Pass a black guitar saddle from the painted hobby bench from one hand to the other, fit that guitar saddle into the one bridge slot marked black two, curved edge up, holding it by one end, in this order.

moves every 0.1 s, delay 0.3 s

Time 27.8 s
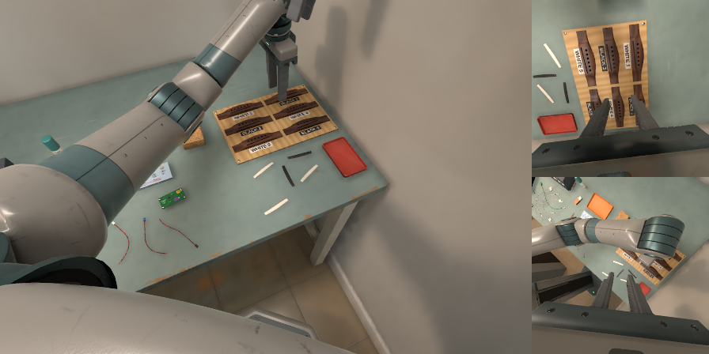C556 R512566386474595483557529577030e568514321 L506635415505600502457500590050e451595352

hold
hold
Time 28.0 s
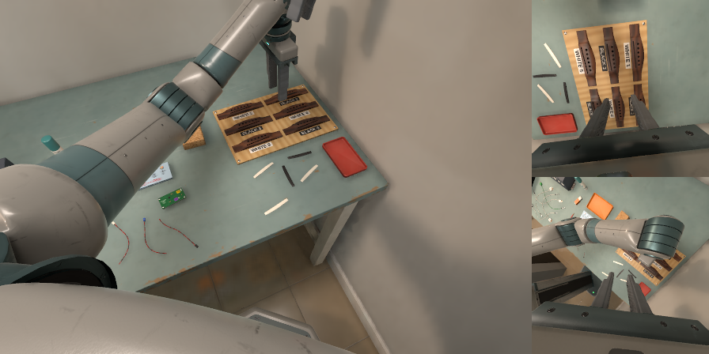C556 R512566386474595483557529577030e568514321 L506635415505600502457500590050e451595352

hold
hold
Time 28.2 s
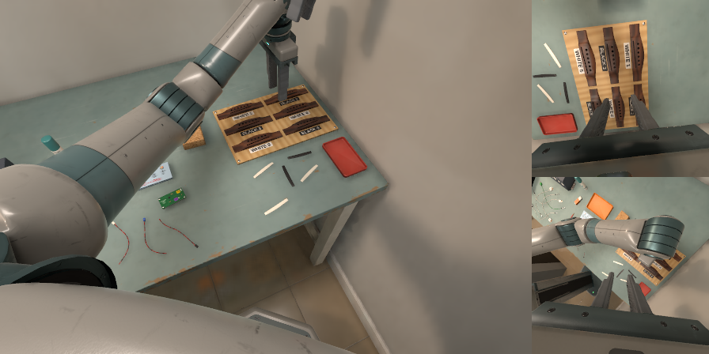C556 R512566386474595483557529577030e568514321 L506635415505600502457500590050e451595352

done
